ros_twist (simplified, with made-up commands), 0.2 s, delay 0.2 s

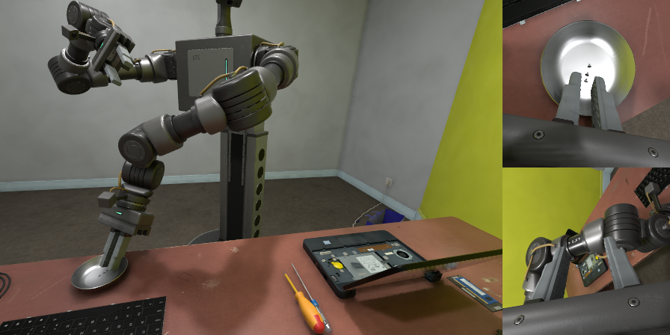R 499 53 416, 33 82 -46, 30 -56 -77, 40. L 633 147 19, 54 7 -84, 13 -99 0, 13. Camera 835 606 389, -82 -48 -32, -52 85 5

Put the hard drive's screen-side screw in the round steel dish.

right_twist: {linear: {x: 0.000, y: 0.000, z: 0.000}, angular: {x: 0.00, y: 0.00, z: 0.00}}
right_gripper: {position: 0.041}
left_twist: {linear: {x: -0.028, y: -0.003, z: 0.125}, angular: {x: 0.00, y: 0.00, z: 0.00}}
left_gripper: {position: 0.032}
